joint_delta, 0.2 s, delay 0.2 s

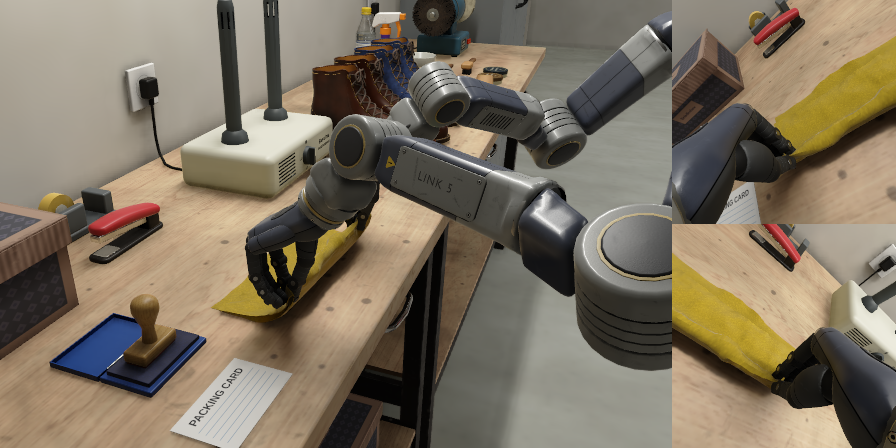R joints -12 48 -45 74 2 -88 55, 548 76 46, 1 0 -100, 100 -3 1, 0, tips 15 39 125, 22 50 126, 4 46 125, -12 47 122, -28 49 109. L joints 64 66 -88 92 49 -59 30, 555 298 46, 0 0 -100, -100 2 0, 0, tips 15 -40 125, 22 -51 126, 4 -48 126, -12 -47 122, -27 -49 109. Torso joints 632. Camera 238 908 466, 34 -83 -43, -93 -38 0

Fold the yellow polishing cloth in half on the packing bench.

R500499500502501497499522t500488499i499518500m501521500r500516500l500514500 L500500500500502499498522t500514498i499484499m500482499r500483500l499484501
